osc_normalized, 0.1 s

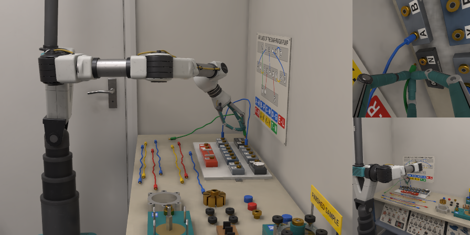R 797 31 103, 60 14 -79, -56 78 -28, 0, tips 0 -7 199, 5 2 198, -5 5 200. Base. Camera 351 -1933 583, 8 97 -21, 100 -8 0

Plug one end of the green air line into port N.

[0.000, 0.000, 0.000, 0.000, 0.000, 0.000, 1.00, 0.000, 0.000, 0.000, 0.000, 0.000, 0.000, 0.000, 0.000, 0.000, 0.000, 0.000, 0.000]
